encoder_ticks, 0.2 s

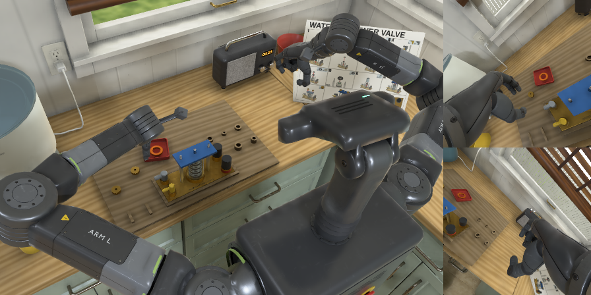R joints 99 68 -73 112 -98 80 -147, 458 -291 304, 0 1 -100, 98 21 0, 31, tips 16 15 107, 16 78 108, 6 44 74, -10 40 66, -21 39 60. L joints 111 42 -112 110 -115 65 -102, 508 154 188, 0 -1 -100, -100 -3 0, 39, tips 15 -20 124, 24 -73 125, 6 -74 125, -10 -40 65, -21 -39 59. Torso joints 357. Base. Camera -178 337 994, 55 -36 -75, -50 -87 5
3171,2817,1216,3318,936,2960,374,31,16,15,107,16,78,108,6,44,74,-10,40,66,-21,39,60,3312,2521,777,3301,740,2793,890,39,15,-20,124,24,-73,125,6,-74,125,-10,-40,65,-21,-39,59,357,0,0,2048

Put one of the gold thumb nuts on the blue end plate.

3170,2816,1216,3317,936,2960,374,31,16,16,107,16,78,108,6,44,74,-10,40,65,-21,39,60,3297,2588,744,3278,721,2732,824,41,15,-19,125,23,-75,125,6,-75,125,-10,-41,66,-21,-39,60,357,0,0,2048
